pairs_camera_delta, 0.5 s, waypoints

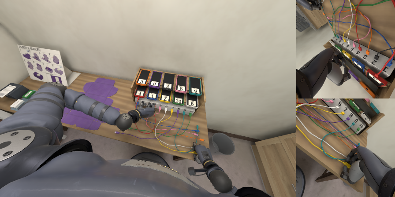R 283 336 613, 0 51 86, 10 -86 51, 7, tips 17 31 106, 18 63 107, 6 43 75, -10 40 66, -21 39 60. L -1 33 621, 10 -63 77, -88 -41 -22, 6, tips 17 -32 106, 18 -62 108, 6 -44 75, -10 -40 66, -21 -39 59. Base. Head 14 55. Camera 691, 0 -57 -82

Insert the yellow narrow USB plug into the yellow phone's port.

R: position x=+1 y=+3 z=+3 rotation rx=-0.3 ry=+0.1 rz=+0.1 grip=-5 thumb thumb_x=+0 thumb_y=+4 thumb_z=+1 index index_x=+0 index_y=-1 index_z=+1 middle middle_x=+0 middle_y=+1 middle_z=+0 ring ring_x=+0 ring_y=+0 ring_z=+0 little little_x=+0 little_y=+0 little_z=+1 | L: position x=+0 y=-1 z=+0 grip=-1 thumb thumb_x=+0 thumb_y=+0 thumb_z=+0 index index_x=+0 index_y=+0 index_z=+0 middle middle_x=+0 middle_y=+0 middle_z=+0 ring ring_x=+0 ring_y=+0 ring_z=+0 little little_x=+0 little_y=+0 little_z=-1 | base forward=+0 left=+0 turn_left=+0.0 | head pan=+0.1 tilt=+0.0
